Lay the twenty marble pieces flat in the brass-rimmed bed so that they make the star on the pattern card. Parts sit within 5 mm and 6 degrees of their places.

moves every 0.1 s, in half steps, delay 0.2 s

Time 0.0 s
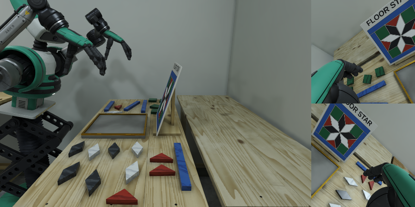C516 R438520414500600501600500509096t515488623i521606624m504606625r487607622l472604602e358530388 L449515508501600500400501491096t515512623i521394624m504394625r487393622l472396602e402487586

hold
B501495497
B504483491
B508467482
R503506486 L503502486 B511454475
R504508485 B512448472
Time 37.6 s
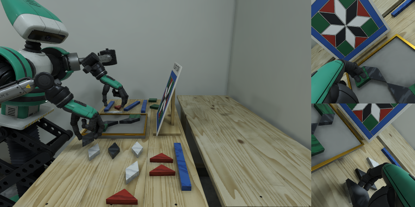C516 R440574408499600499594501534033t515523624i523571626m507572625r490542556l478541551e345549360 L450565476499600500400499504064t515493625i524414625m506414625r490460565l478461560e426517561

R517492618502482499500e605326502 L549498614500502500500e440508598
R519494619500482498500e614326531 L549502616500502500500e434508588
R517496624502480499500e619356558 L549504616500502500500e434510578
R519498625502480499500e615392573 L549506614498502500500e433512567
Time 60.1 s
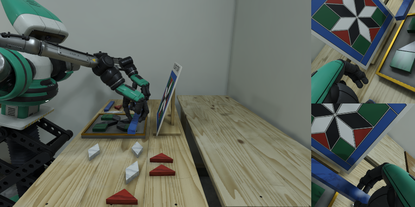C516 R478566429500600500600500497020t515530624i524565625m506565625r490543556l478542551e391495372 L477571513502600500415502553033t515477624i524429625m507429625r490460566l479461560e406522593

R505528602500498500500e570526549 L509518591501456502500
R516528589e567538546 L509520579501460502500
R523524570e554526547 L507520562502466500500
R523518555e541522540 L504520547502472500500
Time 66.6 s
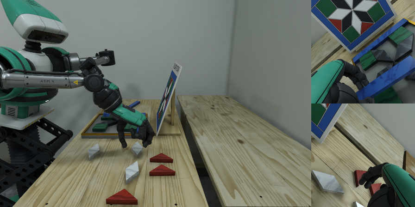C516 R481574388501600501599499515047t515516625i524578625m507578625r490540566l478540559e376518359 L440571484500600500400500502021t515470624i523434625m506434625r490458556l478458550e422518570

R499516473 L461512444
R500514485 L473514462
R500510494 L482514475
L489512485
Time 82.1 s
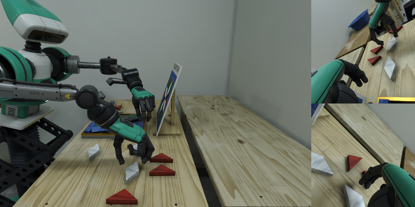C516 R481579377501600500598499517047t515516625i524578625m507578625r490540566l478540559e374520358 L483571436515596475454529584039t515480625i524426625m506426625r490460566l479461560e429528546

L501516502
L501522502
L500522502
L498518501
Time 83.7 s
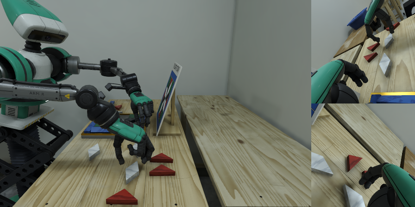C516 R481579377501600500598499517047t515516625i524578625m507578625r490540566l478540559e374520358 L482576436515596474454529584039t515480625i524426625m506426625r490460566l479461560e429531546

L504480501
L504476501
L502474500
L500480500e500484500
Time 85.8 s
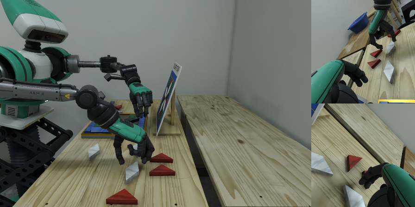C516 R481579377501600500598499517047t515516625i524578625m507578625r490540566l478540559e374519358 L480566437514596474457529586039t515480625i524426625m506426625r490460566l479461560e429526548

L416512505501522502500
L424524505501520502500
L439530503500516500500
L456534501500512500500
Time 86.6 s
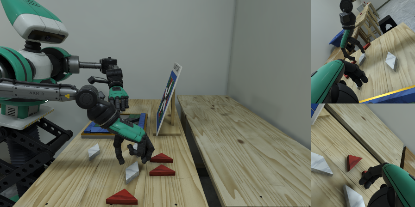C516 R481579377501600500598499517047t515516625i524578625m507578625r490540566l478540559e374519358 L456571438507596471476530593039t515480625i524426625m506426625r490460566l479461560e427529557

hold
L500502500
hold
hold
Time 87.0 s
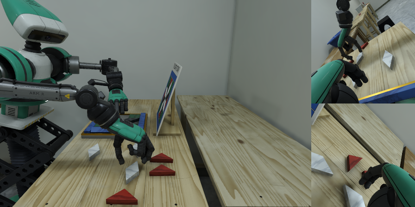C516 R481579377501600500598499517047t515516625i524578625m507578625r490540566l478540559e374519358 L455574438507596471477530593039t515480625i524426625m506426625r490460566l479461560e427531557

hold
L500506500
L499514498
L499520498e501502496
L499518496500500498500
L499512496
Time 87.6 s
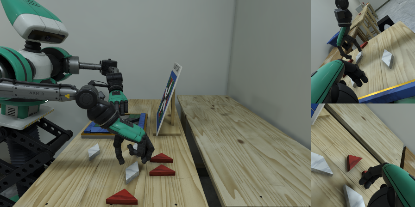C516 R481579377501600500598499517047t515516625i524578625m507578625r490540566l478540559e374519358 L455576438507596471477530593039t515480625i524426625m506426625r490460566l479461560e427532557

L500506494
L499502496
L499502496
L499504498
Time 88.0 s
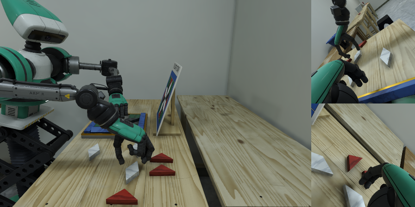C516 R481579377501600500598499517047t515516625i524578625m507578625r490540566l478540559e374520358 L455578437508596471478530593039t515480625i524426625m506426625r490460566l479461560e427532556

L500506500
L500508500
L501510502
L500510502
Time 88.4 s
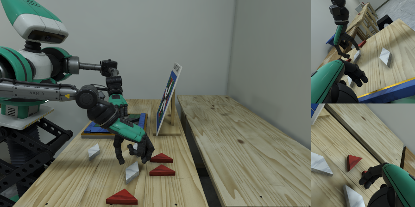C516 R481579377501600500598499517047t515516625i524578625m507578625r490540566l478540559e374520358 L455579436508596471478530593040t515481625i524426625m506426625r490460566l479461560e427533555

L499508504
L500504502t500500499
hold
L499500504
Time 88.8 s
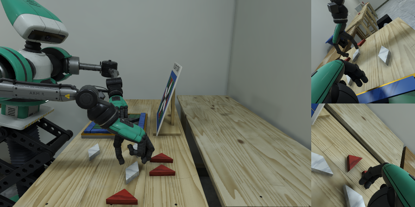C516 R481579377501600500598499517047t515516625i524578625m507578625r490540566l478540559e374520358 L455581437508596471478530593040t515481625i524426625m506426625r490460566l479461560e427534555

L499498506
L500490506
L499480504t500500501
L499474504
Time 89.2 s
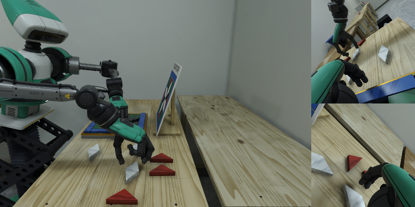C516 R481579377501600500598499517047t515516625i524578625m507578625r490540566l478540559e374520358 L455581438508596471477530593040t515481624i524426625m506426625r490460566l479461560e427534556

L500472502
L500476500
L500486500
L500494500
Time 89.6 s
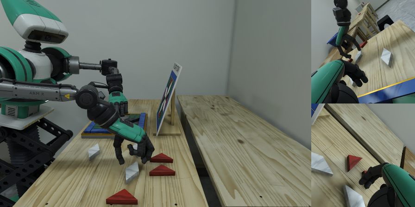C516 R481579377501600500598499517047t515516625i524578625m507578625r490540566l478540559e374520358 L455576438508595471477530593040t515481625i524426625m506426625r490460566l479461560e427532557

hold
hold
hold
R497502495500502502500 L499490506500504500500t500497499m500501500
R496506491500504502500 L496482515502510499500t501492499i500503500m500503500r500500499l500500499
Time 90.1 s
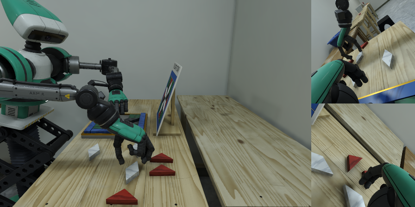C516 R481579377501600500598499517047t515516625i524578625m507578625r490540566l478540559e374520358 L455575438508596471477530593040t515481625i524426625m506426625r490460566l479461560e427531557

R498510493 L492476531505520495500t500498500i500501500m500501500r500500501l501500500e495486521
R499516498 L486478546508530494500t500494499i500503499m500503499r500500499l500500499e492492531
R498520501e506494501 L481480565508538492500t500502500i500501500m500501500r500500501l500500501e485502544
R498524500 L477486581508544492500m500500501e481512551
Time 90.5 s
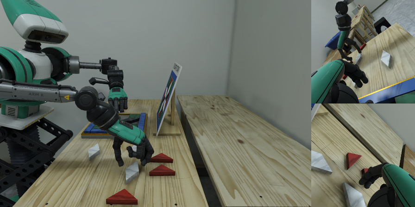C516 R480580376500600500599500516047t515516625i524578625m507578625r490540566l478540559e374520358 L454572441507596473485528595033t515476624i524428625m506428625r490460566l479461559e426530559

R502516500 L476486593511546490500i500499501m500499501
R498516500 L472494600512548493500
R500506500 L474496603510548492500
L471498604510548494500e473504549
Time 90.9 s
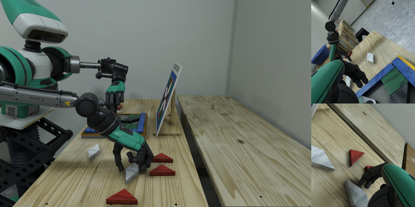C516 R480585376500600500599500516047t515516625i524578625m507578625r490540566l478540559e375519358 L450569457507597477514522597034t515477624i524428625m506428626r490460566l479461560e423531569

L471500604512548495500e474498545
Rt500505500i500497500m500497500 L471502604512548495500e473496541
Rt500507500i500492500m500491500 L473506605511548497500e474498537
Ri500490500m500493500 L473504605511546497500e472496536
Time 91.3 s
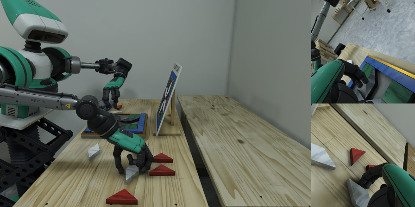C516 R480586376500600500599500516047t515516625i524578625m507578625r490540566l478540559e375519358 L445568478506598482546513588035t515478624i524428626m506428626r490460566l479461560e417532580

Rt500505500i500495500m500494500 L473508605511546497500e473496534
Rt501502500i500499500m500499500 L473508605511546499500e471494532
Rt501508498i500498499m499497498r500500499l501500499 L471512604511548499500e472496530
Rt501514497i499495499m499494498r500500497l501500497 L471512604511548499500e472496528
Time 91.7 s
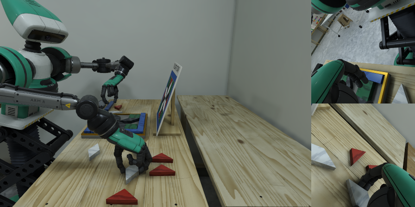C516 R480586376500600500599500516035t515521625i524571626m507571626r490540566l478540559e375519358 L439569500504599487572506569035t515478624i524428626m506428626r490460566l479461560e410532588

Rt501515497i499493499m499493498 L472516602513548499500e472498528
Ri499492498m500492498r500500497l500500498 L475518599513548499500e473498524
R500492500t501514497r500500497l500500498 L477520589510546501500e474498520
R500484502l501501498 L480520579510544502500
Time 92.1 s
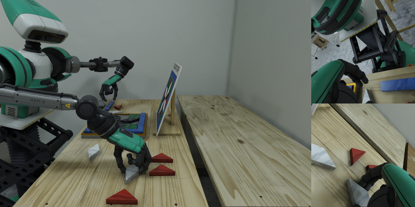C516 R480586376500600500599500516033t515523624i523571626m506571625r490540563l479540557e375520358 L433572521503600493591501541035t515478624i524428626m506428626r490460566l479461560e404531595

R496476507t501515497r500500497l501501498 L484520562508538502500
R494474515500502502500 L488520546508530502500
R489468534r500501497l500500498 L492516531506522500500
R482466555497504503500 L495512519504516499500
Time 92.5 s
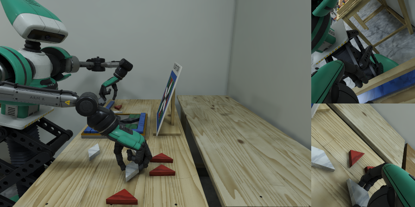C516 R480583376500600500599500516033t515523624i523570625m506570625r490540560l479540554e374519358 L429576538501600497599500511035t515478624i524428626m506428626r490460566l479461560e398531599

R472466575497504503500 L496510509504510501500
R467470589497506503500r499501499l500501499 L497508505
R461474595497508503500 L500506502
R459478597497508503500 L500504502
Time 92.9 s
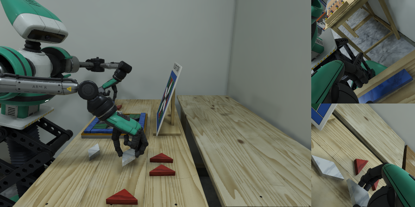C516 R476577386498600499599502513033t515522625i523570625m506570625r490541557l479540552e373518358 L427579542500600500600500499035t515478624i524428626m506428626r490460566l479461560e398532599

R458482601497506503500r500501499 L500502500
R460486605497506503500
R462490606497506503500e544470520
R462492608497506503500e553468526
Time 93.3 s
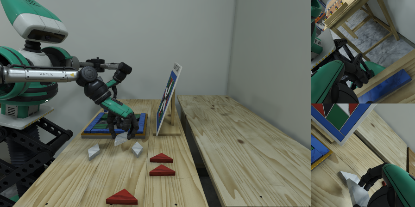C516 R468572406496600496600504508033t515522625i523570625m506570625r490542557l478542552e374515359 L427580543500600501600500499035t515478624i524428626m506428626r490460566l479461560e398532599

R460496607497506505500
R460498605497506503500
R462502598497504503500
R467506589497504503500
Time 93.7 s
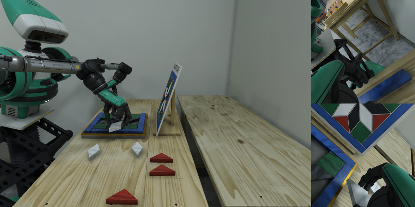C516 R460571428494600494600506503033t515522625i523570625m506570625r490542556l478542551e385507364 L427580543500600501600500499035t515478624i524428626m506428626r490460566l479461560e398532599

R475510574499504504500e556478547
R479514557500504502500
R486514540
R491514527500502500500t500515496r500501499l500500499
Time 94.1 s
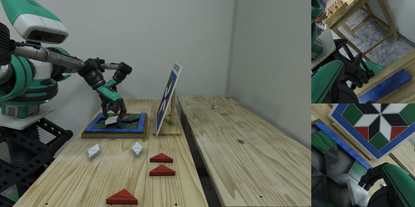C516 R453572447492599492600508499033t515522625i523570625m506570625r490542556l478542551e397500375 L427580543500600501600500499035t515478624i524428626m506428626r490460566l479461560e398532599

R496512515
R498508508
hold
R500500500
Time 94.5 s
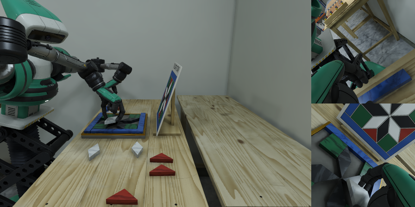C516 R451575453491599492600508498033t514523624i523570625m506570625r490543556l478542551e403499380 L427580543500600501600500499035t515478624i524428626m506428626r490460566l479461560e398532599

R500500500
hold
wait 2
R498500500500498500500 L500510502499500498500
R498504500 L500520502
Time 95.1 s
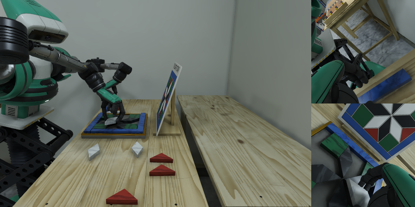C516 R451576454491599492600509498033t514523624i523570625m506570625r490543556l478542551e403499380 L427580543500600501600500499035t515478624i524428626m506428626r490460566l479461560e398532599

R498508500 L500526502
R500510502 L500524500
R502508507502498500500 L500520500
R505506512502498499500 L500512500
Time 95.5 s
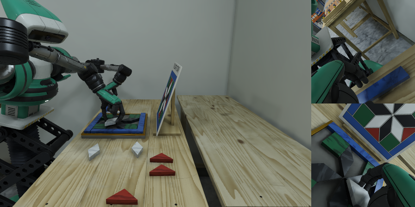C516 R450577454491599492600508499033t514523624i523570625m506570625r490543556l478542551e403499380 L428584543501600500600499499035t515478624i524428626m506428626r490460566l479461560e397533600

R502504507508498492500 L500506500
R498506500514500485500
R493506494512500487500
R495504495506502493500
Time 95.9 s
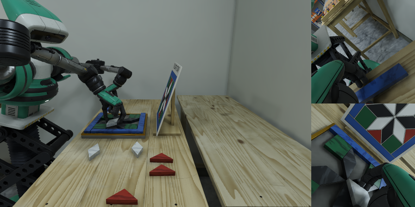C516 R451579456495600496600505500033t514523624i523570625m506570625r490543555l478542551e404500381 L428587543501600500600499499035t515478624i524428626m506428626r490460566l479461560e397534599

R497502495502502499500
R497500495
R499498498500502500500
Rt501511498i500495499m500495498 Lt500498501i500504500m500504500
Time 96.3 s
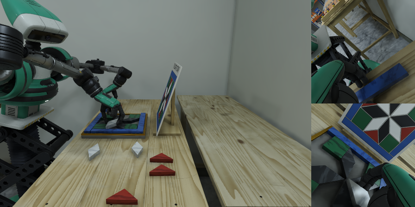C516 R451579455500600500600500499033t514522624i523570625m506570625r490543555l478542551e401502377 L428586543501600500600499499035t515478624i524428626m506428626r490460566l479461560e397534599

R500500500500500500500t500504500i500498500m500498500 Lt500492501i500506500m500506500
Rt500499500i500501500m500501500 Lt500493500i500506500m500506500
Rt500499500i500501500 Lt500494500i500506500m500506500
Rt500499500i500502500m500502500 Lt500498499i500502499m500502499l500500499
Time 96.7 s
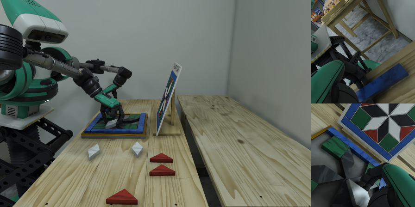C516 R451579454500600500600500499034t514521624i524571625m507571625r490543555l478542551e401502377 L428586543501600500600499499026t515473625i524432626m506433626r490460566l479461560e397534599

Rt500498500i500503500m500503500 Lt500493498i499504499m500503498r500500498l500500498
Rt500497500m500504500 Lt501487496i499505498m500505497r500500497l501500497
Rm500504500 Lt501485496i499507498m500506498r500500497
Lm500507498r500500497l501499497
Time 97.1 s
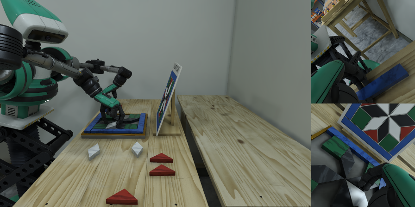C516 R451579454500600500600500499039t514519624i524573625m507573625r490543555l478542551e401502377 L428586543501600500600499499022t515471624i524435626m506434625r490460565l478461559e397534599

Rm500502500 Li499507498r500500497
R500498500 Lr500500497l501500498
R500490500 L500492500r500500497l500500498
R500482500r500500501l500500501 L500484500
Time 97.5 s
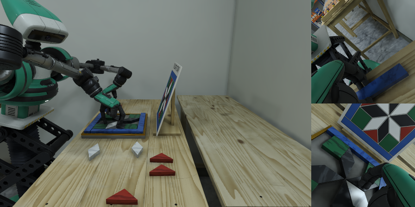C516 R451579454500600500600500499043t514517624i524574625m507576625r490543555l478542551e401502377 L428587543501600500600499499020t515470624i523435625m507435625r490460561l479460555e397534599

R497474495500498500500t501500500i500501500m500499500r500498504l500499503 L501476496500496500500r500499497l500500498
R497470487500496500500r500497505l501497504 L502472490500490500500
R495466464500490500500r500498506l500499504 L509468480500478500500r500499498l500499498e507486498
R491468440500486500500t501498500i500503500m500503500l500500502 L516466469500466500500e510486494
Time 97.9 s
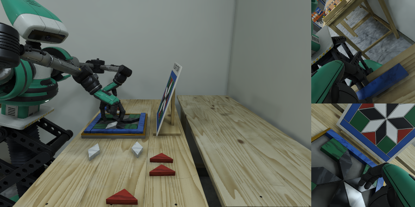C516 R450576454500600500600500500043t514517624i524575625m507576625r490541558l478541553e400501376 L428583542501600500600499501020t515470624i523435625m507435625r490459558l479460553e397534599

R487476414500482500500l500500502e397552426 L524466455500456498500e515490489
R485486399500478500500r500500502e380576428 L530468442499450498500m499507497r499499499l500499499e518494488
R483498388500476500500t500499500r500500502l501500502 L534470432499444498500e523496483
R484504386500476500500r500500502 L537474429498442500500e523496481
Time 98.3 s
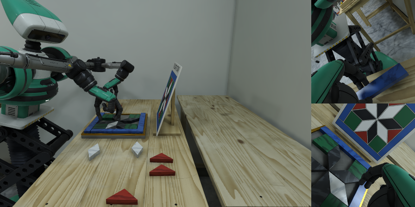C516 R449570440500600500599500510047t515516624i524578625m507578625r490540563l478540556e385506365 L432577535501600501596498526020t515470624i523435625m507435625r490459557l478459551e399531598

R485514391498478500500r500500502l500500502 L537478427499442498500e521496481
R488520404498480500500 L540482426499442498500e519496484
R490524427498482500500 L540486426497440497500e519498482
R495526447498482500500l501500501 L540492426497440497500e517498484
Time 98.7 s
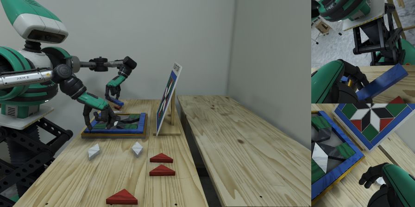C516 R446572417500600500596500526048t515515624i524578625m507579625r490540566l478539558e359526356 L440572520502600501578498562020t515470624i523435625m506435625r490458556l478459551e404531594

R497524464498486500500 L539494428497442497500e517498484
R496522476500492500500 L537498429497442497500e517498484
R497516489500496500500 L533504434497444497500e514498485
R499510496 L529506443497450497500
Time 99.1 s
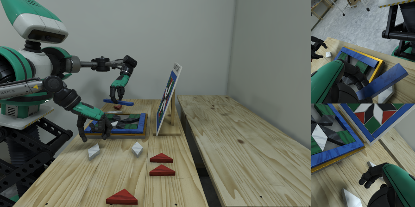C516 R444577407500600500593500537048t515515624i524578625m507579625r490540566l479539559e349535356 L448571505503600501546498589020t515470624i523435625m506435625r490458556l478459551e409530590

R500506500 L521512458497458497500
R500504500 L516514469499466498500
L509514480499474498500
L505512487499482498500
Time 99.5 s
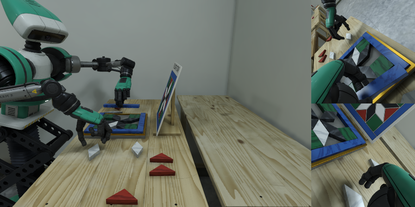C516 R444579406500600500592500538048t515515624i524578625m507579625r490540566l479539559e347537357 L454573494503600500514499599020t515470624i523435625m506435625r490458556l478459551e411530587

L501510494499490498500
L500508498
L500504500
hold
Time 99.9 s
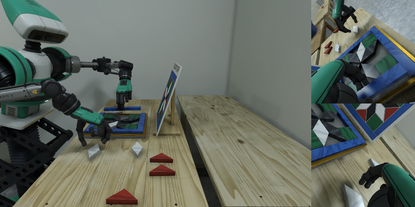C516 R444579405500600500592500538048t515515624i524578625m507579625r490540566l479539559e347537357 L455575492504600500502500600020t515470624i523435625m506435625r490458556l478459551e411530587

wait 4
R500498502
hold
hold
hold
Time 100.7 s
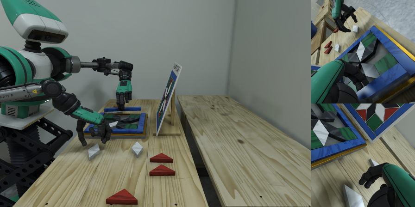C516 R444579406500600500592500538048t515515624i524578625m507579625r490540566l479539559e347536357 L455576492505600500503500600020t515470624i523435625m506435625r490458556l478459551e411531587

R497502495500502502500 L500502500502500500500
R494506490500504502500 L502508500
R496512493 L502514500
R499518498 L500518500
R500522500 L496514501
R500524500 L492506500
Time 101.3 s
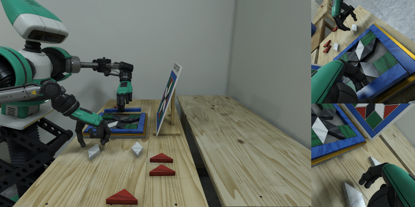C516 R444580404499600500593501536048t515515624i524578625m507579625r490540566l479539559e346537357 L455577492504600501503499600020t515470624i523435625m506435625r490458556l478459551e412531587

R498520500 L494502499501500504500
R498512500 L500502498500500506500
R500506500 L503502497
R500502500 L503502495500500502500
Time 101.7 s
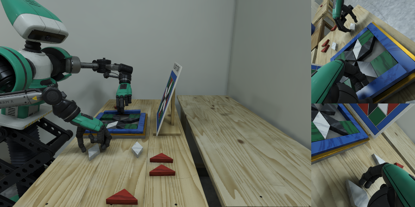C516 R444585404499600499593501536048t515515624i524578625m507579625r490540566l479539559e346537357 L454580492503600501502499600020t515470624i523435625m506435625r490458556l478459551e411532587

L501506494
L500512498
L500508502
R500500500 L499502504
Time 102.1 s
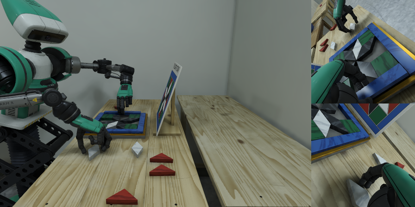C516 R444586404499600499593501536048t515515624i524578625m507579625r490540566l479539559e346537357 L455581491501600501503499600020t515470624i523435625m506435625r490458556l478459551e412533585

hold
L500500502
hold
Rt500503500i500498500m500498500 Lt500489497i500505499m500504499r500499500
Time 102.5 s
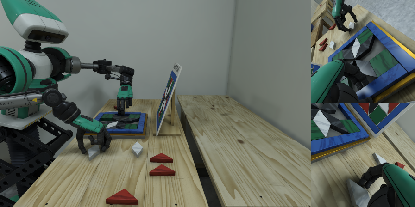C516 R444586404499600499593501536048t515515624i524578625m507579625r490540566l479539559e346537357 L455582491501600501503499600020t515470624i523435625m506435625r490458556l478459551e412534586

Rt500509500i500492500m500492500 Lt500496499i500502499m500502499
Rt500501500i500499500m500498500 Lt500501500i500499500m500499500r500501500
Rt500506499i500498500m500498500r500500499l500500499 Lt500502500r500501500
Rt500501500i500498500m500498500r499500500l500499500 Lt500502500i500499500m500499500
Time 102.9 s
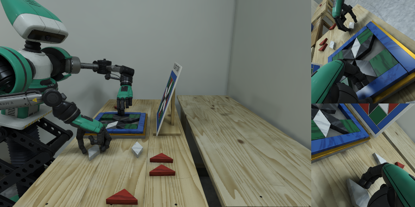C516 R444586404499600499593501536042t515519625i524575625m507576625r490540566l479539559e346537357 L455582492501600501503499600021t515470624i524434625m506434625r490457556l478459551e412534586

Rt500504500i500496500m500495500r499500500 Lt500503500i500498500m500498500
Rt500498500i500499500l500500501 Lt500503500i500497500m500497500
Rt500501500m499500500 Lt500503500l500500501
Rt500508498i500497499m500498499r501501499l500500499 Li500499500m500499500r500502503l500501503
